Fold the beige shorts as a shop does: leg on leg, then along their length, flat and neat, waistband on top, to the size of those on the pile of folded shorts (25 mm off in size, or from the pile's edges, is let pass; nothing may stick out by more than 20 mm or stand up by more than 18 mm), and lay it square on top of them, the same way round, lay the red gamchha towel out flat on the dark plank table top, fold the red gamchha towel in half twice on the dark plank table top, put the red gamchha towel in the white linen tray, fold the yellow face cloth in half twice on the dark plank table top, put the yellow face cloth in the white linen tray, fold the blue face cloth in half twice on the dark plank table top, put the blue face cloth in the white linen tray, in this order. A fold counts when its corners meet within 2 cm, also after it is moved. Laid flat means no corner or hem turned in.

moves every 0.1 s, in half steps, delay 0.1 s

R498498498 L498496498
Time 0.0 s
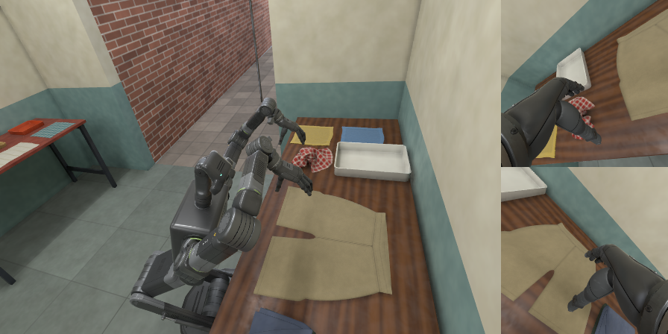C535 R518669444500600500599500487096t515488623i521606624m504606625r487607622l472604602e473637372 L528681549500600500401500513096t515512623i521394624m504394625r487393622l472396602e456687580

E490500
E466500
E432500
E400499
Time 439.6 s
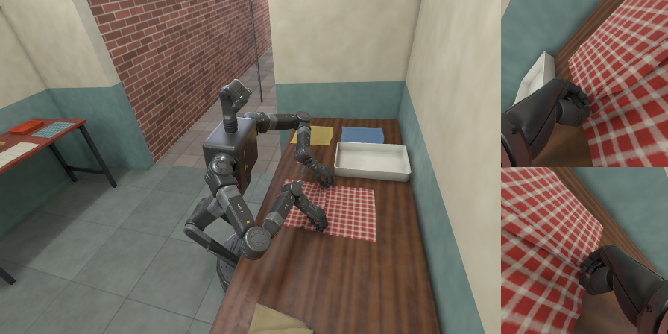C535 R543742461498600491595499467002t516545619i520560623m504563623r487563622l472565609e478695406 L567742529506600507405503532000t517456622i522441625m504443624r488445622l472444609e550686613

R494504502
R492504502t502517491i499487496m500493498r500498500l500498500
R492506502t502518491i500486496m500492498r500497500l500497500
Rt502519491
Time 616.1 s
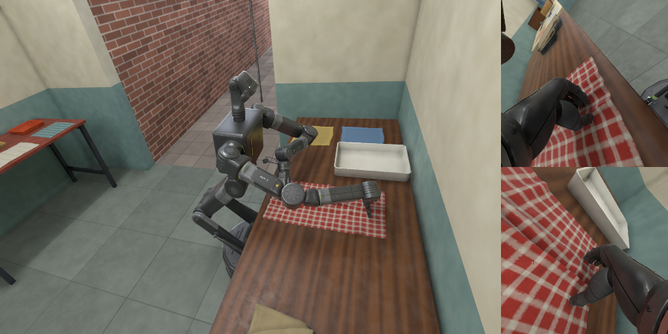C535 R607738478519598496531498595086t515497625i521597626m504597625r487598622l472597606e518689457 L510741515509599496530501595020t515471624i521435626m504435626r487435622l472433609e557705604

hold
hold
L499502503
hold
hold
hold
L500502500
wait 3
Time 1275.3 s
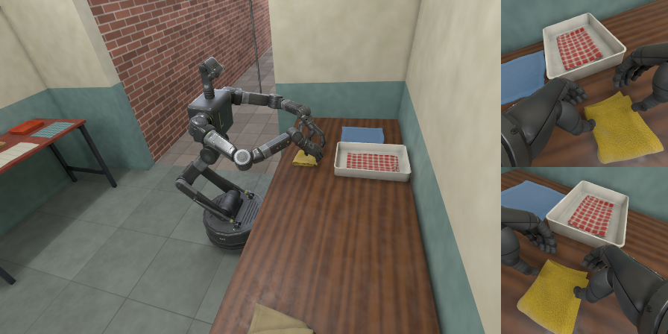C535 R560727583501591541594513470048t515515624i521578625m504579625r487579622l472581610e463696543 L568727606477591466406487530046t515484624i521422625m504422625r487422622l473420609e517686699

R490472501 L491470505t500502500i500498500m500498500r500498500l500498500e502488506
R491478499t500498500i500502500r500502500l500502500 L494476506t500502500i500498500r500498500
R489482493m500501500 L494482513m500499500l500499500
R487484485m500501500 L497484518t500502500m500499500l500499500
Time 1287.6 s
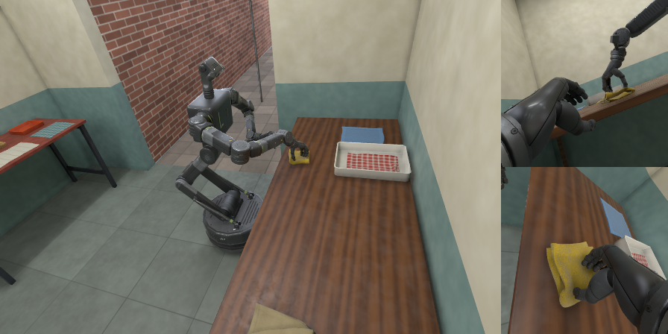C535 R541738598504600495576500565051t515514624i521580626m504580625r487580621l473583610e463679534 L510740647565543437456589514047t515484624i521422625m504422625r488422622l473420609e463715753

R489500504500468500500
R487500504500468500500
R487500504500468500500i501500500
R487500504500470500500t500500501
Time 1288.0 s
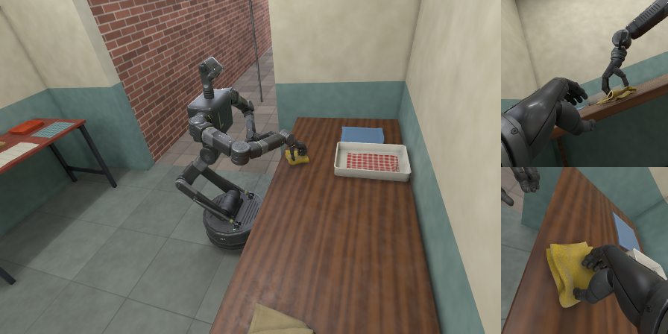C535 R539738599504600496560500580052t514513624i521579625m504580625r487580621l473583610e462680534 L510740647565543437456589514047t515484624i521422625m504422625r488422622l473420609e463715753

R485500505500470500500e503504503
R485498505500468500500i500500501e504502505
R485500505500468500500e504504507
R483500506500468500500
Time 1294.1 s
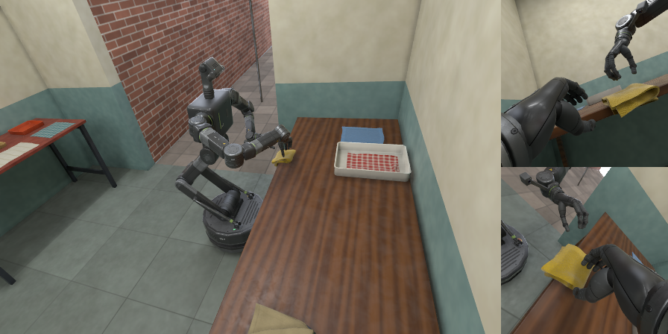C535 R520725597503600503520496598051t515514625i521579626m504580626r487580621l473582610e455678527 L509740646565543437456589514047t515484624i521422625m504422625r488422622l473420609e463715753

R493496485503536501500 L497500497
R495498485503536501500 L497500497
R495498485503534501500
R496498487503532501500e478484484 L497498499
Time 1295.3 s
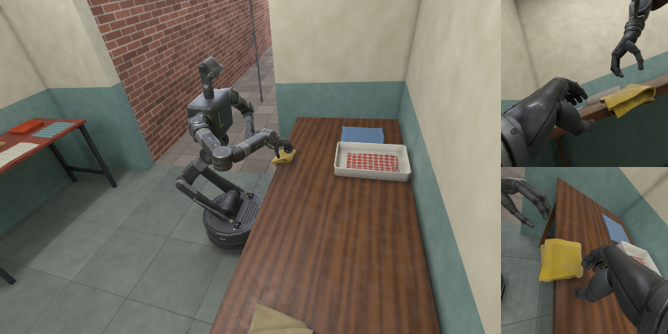C535 R517725591504600507574492567049t515515625i521579626m504579626r487579622l473582610e442674517 L508740644565543437456589514047t515484624i521422625m504422625r488422622l473420609e462716752

R491498499505514496500
hold
hold
R501500502500500500500
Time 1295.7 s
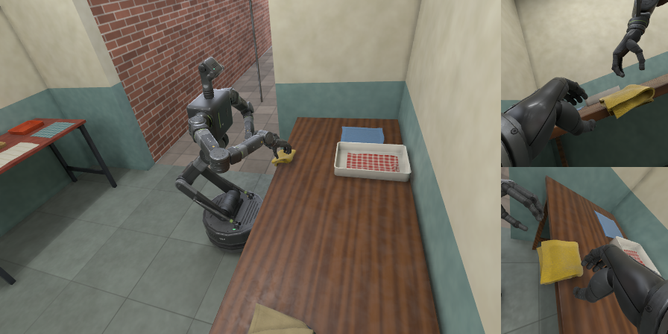C535 R516725591507599509579489560049t515515625i521579626m504579626r487579622l473582610e439675516 L508740644565543437456589514047t515484624i521422625m504422625r488422622l473420609e462717752

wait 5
L500500500
hold
hold
L500498500
hold
R496498499502506499500 L500498500499500498500
R489498499508518497500 L499498498
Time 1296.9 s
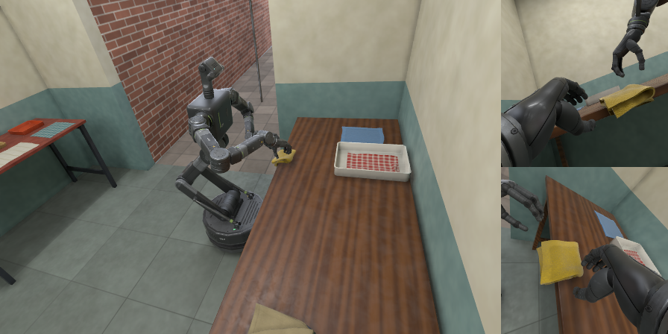C535 R516725591507599509579489560049t515515625i521579626m504579626r487579622l473582610e439675516 L508740644565543437456589514047t515484624i521422625m504422625r488422622l473420609e462717752

R483500499511526494500 L496498495
R478502499512528492500 L496498495499500498500
R477504501513528489500t500501500m500499500l500499500 L496498495
R475504502513526489500 L496500495
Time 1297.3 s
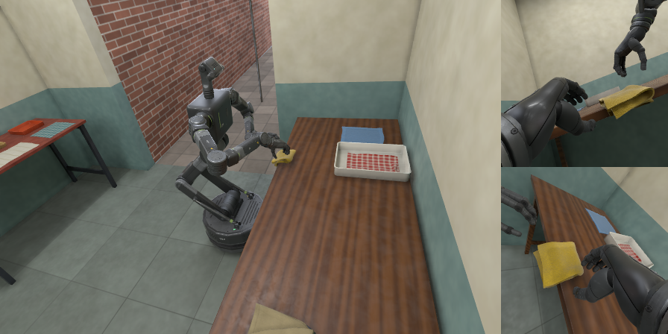C535 R513725591512598514587483547049t515515625i521579626m504579626r487579622l473582610e435678514 L507740643566541437457589514047t515484624i521422625m504422625r488422622l473420609e462717751

R474504504515526489500 L496500493499500498500
R474504504515526487500 L496500493
R474506504514526485500 L496498495499500498500
R473506502514526485500e462538500 L496498495499500498500
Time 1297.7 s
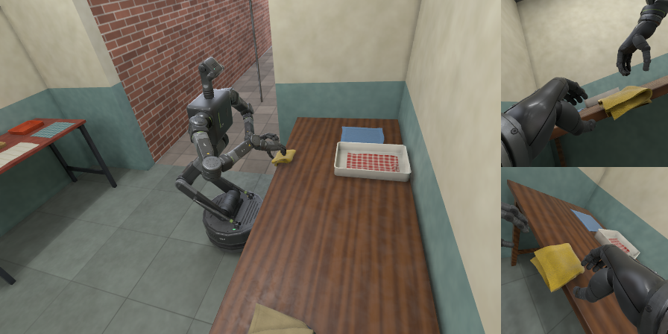C535 R509726592522595520592472529048t515515625i521579626m504578626r487579622l473581610e427685513 L507740642566540437458590513047t515484624i521422625m504422625r488422622l473420609e461719750

R474506504514524485500 L496500493499500498500
R474506504514522485500 L497500492499500498500
R475508506513520483500i500499500r500499500 L497498492499500498500
R475508506511520484500 L497498492499500498500
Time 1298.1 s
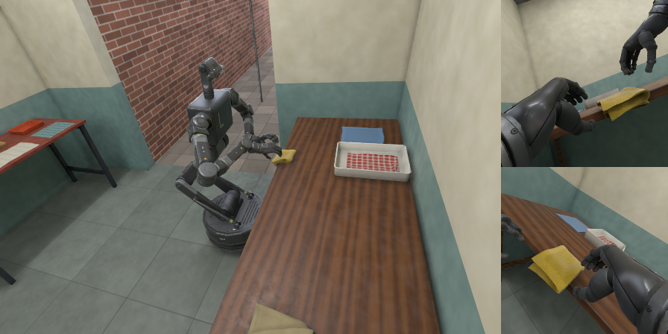C535 R504727593536590524591461510048t515515625i521579626m504578626r487579622l473581610e419693514 L506740641567539437459590513047t515484624i521422625m504422625r488422622l473420609e461720749

R477508506511518484500 L495500491499500498500
R478506505511516484500 L497500491499500496500
R480508504511514482500 L497500491
R481508506508512480500 L497498492
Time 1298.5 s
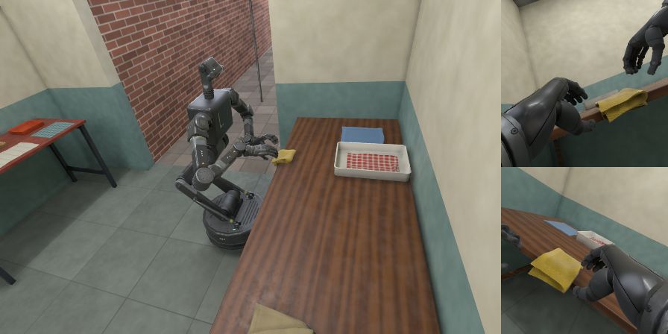C535 R500729594549583526587451495048t515515625i521578626m504578626r487579622l473581610e411701516 L505740639568538437461591513047t515484624i521422625m504422625r488422622l473420609e461722748

R485510505506510481500 L497500491499500498500
R487510506504508482500 L497500491
R490514508502506480500 L496502489499500498500
R489514510501506478500 L496502489499500498500
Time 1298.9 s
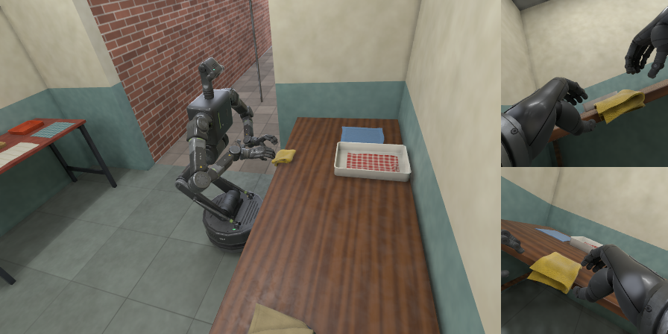C535 R497730595561575526579440487048t515515625i521578626m504578626r487579622l473581610e405708519 L504740637568537437462592512047t515484624i521422625m504422625r488422622l473420609e460723746

R489516512499506477500 L496504487499500496500
R490516514498506475500 L496504487
R492518515496506474500e483534531 L495504485499502498500
R493520517493506473500e487534532 L495504485499502498500
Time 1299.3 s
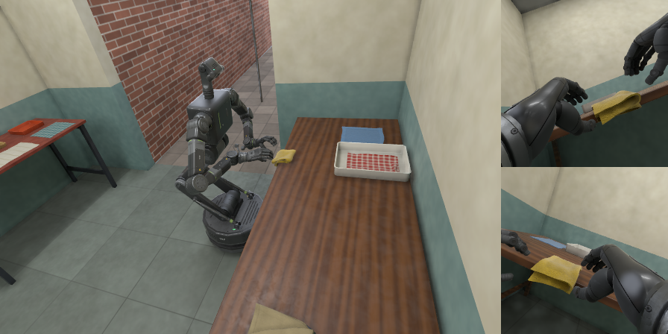C535 R495733597573564523568429484048t515515625i521578626m504578626r487578622l473581610e399715525 L503741635569535436464593511047t515484624i521422625m504422625r488422622l473420609e460725744

R494520519493506473500e492534534 L494506483499500496500
R496522520492506471500 L494506483
R496522520492506469500 L494506483499500496500
R496524520490506470500 L496506482
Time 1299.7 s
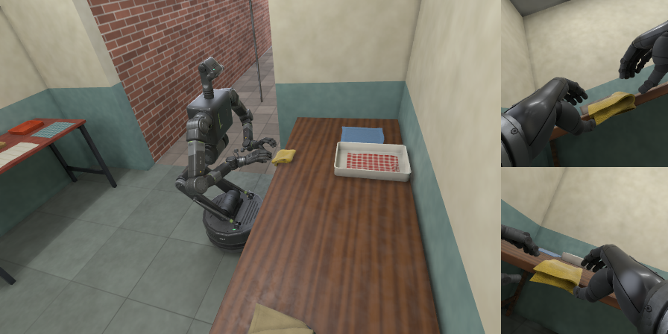C535 R494736601585550518553417484048t515515625i521578626m504578626r487578622l473581610e397722531 L502742632569533436466593511047t515484624i521422625m504422625r488422622l473420609e459728741

R497520518491504472500 L496506482
R499516515492502477500 L498504486499500498500
R499510509495502485500 L497502492
hold
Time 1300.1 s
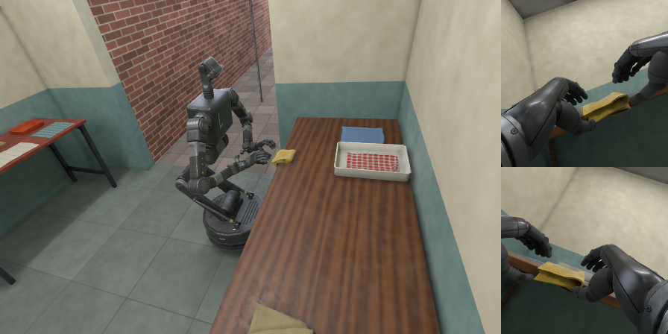C535 R493740604593534512535407488048t515515625i521578626m504578626r487578622l473581610e398727537 L501743628570531436467594510047t515484624i521422625m504422625r488422622l473420609e459730738

L502500499
R502500499
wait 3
R504500501 L502500499
hold
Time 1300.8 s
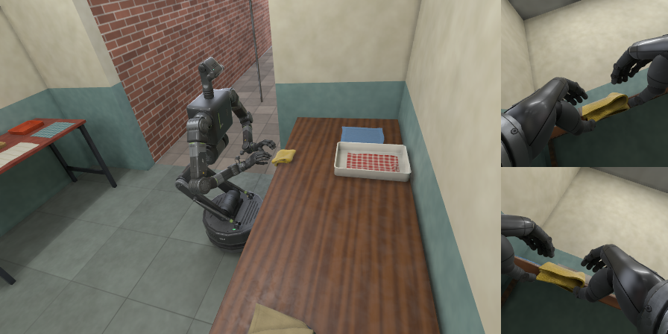C535 R493741605594532511533406489048t515515625i521578626m504578626r487578622l473581610e398728539 L501743628570531435468594510047t515484624i521422625m504422625r488422622l473420609e459730737

L504500499
hold
L502500499
hold
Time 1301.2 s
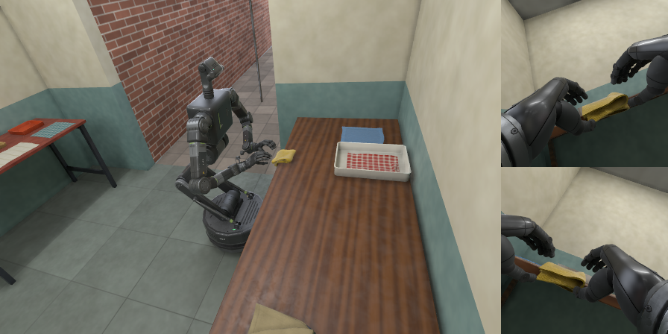C535 R494741605594532511533406489048t515515625i521578626m504578626r487578622l473581610e398728539 L501743628570531435468594510047t515484624i521422625m504422625r488422622l473420609e459730737

R502500499t500499500i500502500m500501500r500501500l500501500
R506502500
R510506499t500498500i500502500m500502500r500502500l500502500
R518510498t500497500i500503500m500503500r500503500l500503500
R522512497i500502500
R528508495t500497500i500503500m500503500r500503500l500502500
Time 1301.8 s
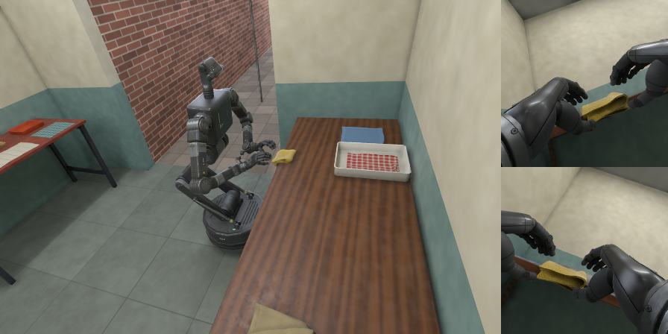C535 R495742605594532511533406489052t515514625i521580626m504580626r487581622l473583610e399729539 L501743628570531436468594510047t515484624i521422625m504422625r488422622l473420609e459730737

R529504492l500502500
R534502489t500498500m500502500r500502500
R536500488
R530496490
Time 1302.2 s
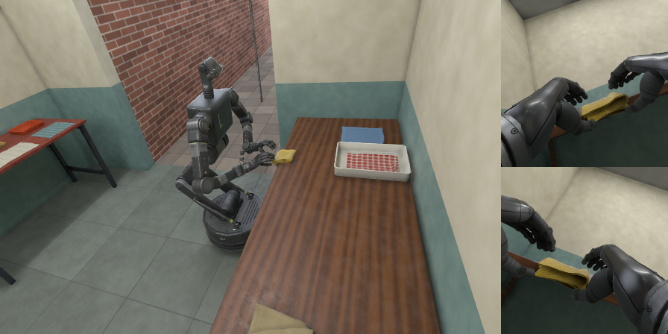C535 R501743603594532511533406489057t515511625i521583626m504583626r487583622l472586610e402729540 L501743628570531436468594510047t515484624i521422625m504422625r488422622l473420609e459730737

R519492494t500503500i500498500m500497500r500497500l500498500
R508484497t501506500i500497500m500498500r500494500l500494500
R502478499t500502500i500498500m500498500r500498500l500500499
R502478499499500498500t500503500i500498500m500498500r500496500l500496499
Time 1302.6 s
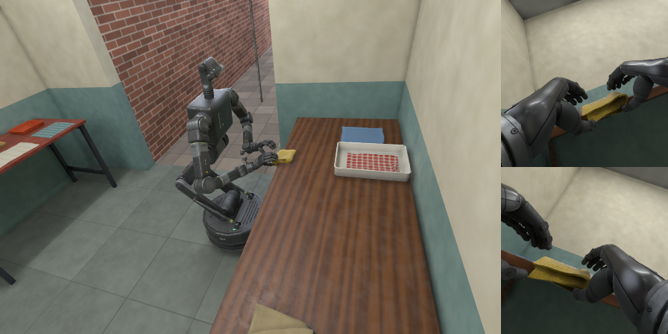C535 R505742602594532511533406489054t515513625i521581626m504582626r487581622l473583610e404729540 L501743628570531435468594510047t515484624i521422625m504422625r488422622l473420609e459730737

R502486499t501512498i499493499m500495499r500495500l500495500
R504490499t500504500i500495500m500495500r500497500l500496500
R502494499t500507499i500495499m500496499r500495500l500495500
R502496499t499499500i500499500m500499500r500498500l500498500
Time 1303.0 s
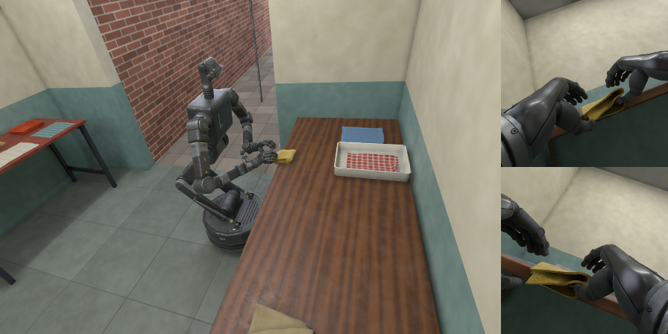C535 R505739602594531511532406489041t516521624i521576625m504577625r487576622l472578609e404729539 L501743628570531435468594510047t515484624i521422625m504422625r488422622l473420609e459730737

R502498499t500503500i500498500m500499500r500496500l500496500
R502498499t501511498i500494499m500497500r500496500l500496500
Rt500501500i500497500m500496500r500499500l500499500
R502498499t500506499i500496500r500497500l500497500
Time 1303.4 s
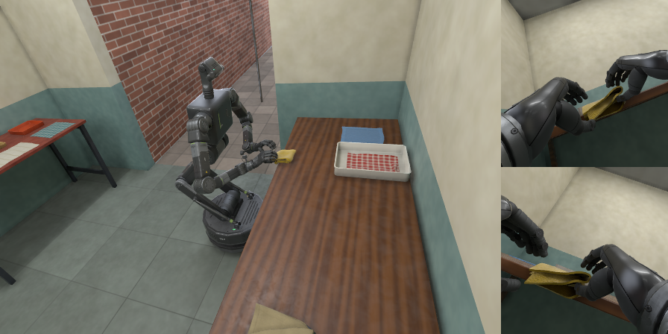C535 R505738602594531511532406489034t516525624i521572625m504575625r487572622l472574609e404729539 L501743628570531435468594510047t515484624i521422625m504422625r488422622l473420609e459730737

Rt499495501i500501501r500501500l500501500
Rt500502500i500499500r500497500l500497500
Rt500510498i500495499m500497499r500496500l500496500
Rt500501501i500497500m500496500r500497500l500497500
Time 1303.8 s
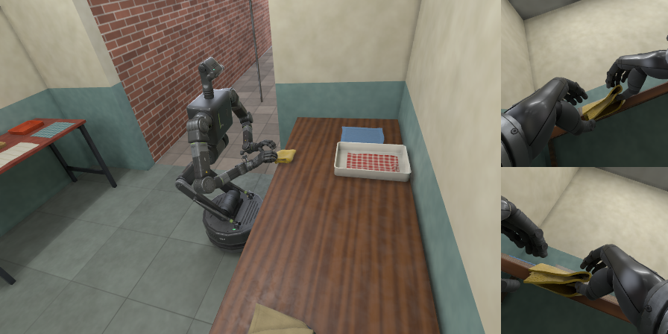C535 R505738602594531511532406489030t515526624i521570625m504572625r487570622l472572609e405729539 L501743628570531436468594510047t515484624i521422625m504422625r488422622l473420609e459730737

hold
Rt500496501i500501501m500501501r500498500l500498500
Rt500498500m500498500r500501500l501500500
Rt500501500i500498500m500498500r500498500l500498500
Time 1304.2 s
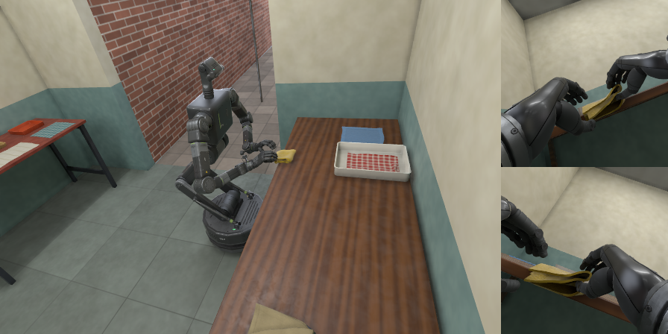C535 R505738602594531511532406489025t515528624i521567625m504569625r487567622l472569609e405729539 L501743628570531435468594510047t515484624i521422625m504422625r488422622l473420609e459730737

Rt500502500m500499500r500496500l500497500
R500500500t501511497i500494498m500499499l500496500
Rt500501500i500499500m500500501r500499500l500499500
Rt500506498i500496499m500498499r500498500l500498500
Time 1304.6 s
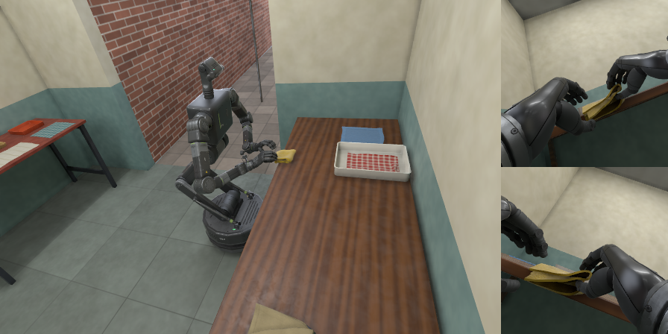C535 R505738602594531511532406489020t516531624i521564625m504567625r487563622l472566609e405729539 L501743628570531435468594510047t515484624i521422625m504422625r488422622l473420609e459730737

Rt501516495i500491498m500495499l500498500
R500500500t503529487i499484494m500491496r500498500
Rt503523489i499487495r500498500l500498500
Rt502520490i499487495m500493498r500498500l500498500
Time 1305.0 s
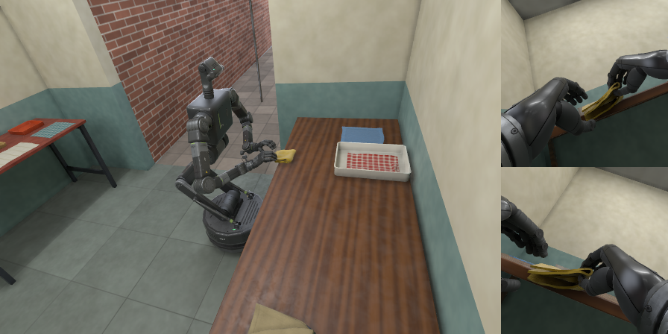C535 R505738602594531511532406489005t516542621i521559624m504563624r487561622l472563609e404729539 L501743628570531435468594510047t515484624i521422625m504422625r488422622l473420609e459730737

R500502500t502521490i500486495r500498500l500498500
Ri500485495m500493499r500498500l500498500
R500502500t502522489i499484494m501493498r500498500l500498500
R500502500t502522489i499483494m501493498r500497500l500497500
